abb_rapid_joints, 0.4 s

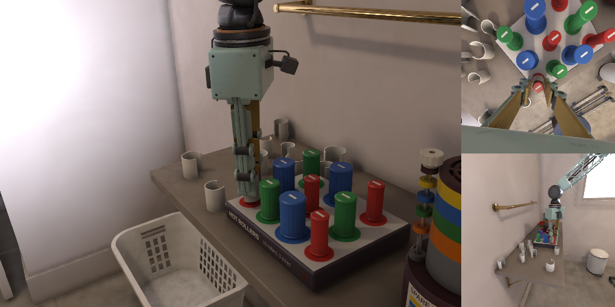R joints 11 58 70 0 52 34, 985 -179 91, 0 0 -100, -71 -70 0, 32. Torso joints 153. Camera 635 -748 439, 44 80 -41, 86 -51 -7
MoveAbsJ [10.7,58.2,70.3,0.2,51.5,34.5], vmax, fine, tool0;
g_MoveTo 32.1;
Set_torso [153.4];

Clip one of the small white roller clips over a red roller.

MoveAbsJ [10.7,58.9,70.6,0.2,50.7,34.4], vmax, fine, tool0;
g_MoveTo 0.0;
